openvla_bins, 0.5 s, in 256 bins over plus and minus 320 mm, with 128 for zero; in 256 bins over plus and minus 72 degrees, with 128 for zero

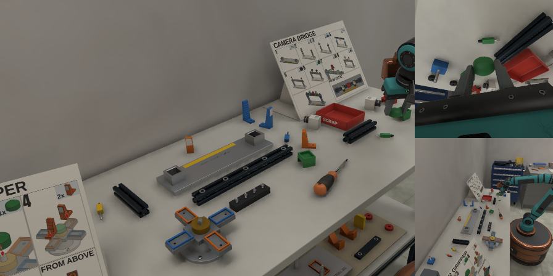R 580 -86 1168, 10 62 78, -99 7 8, 39. Camera 620, -9 -88 -47

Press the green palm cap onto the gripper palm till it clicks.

85 144 102 125 105 115 0
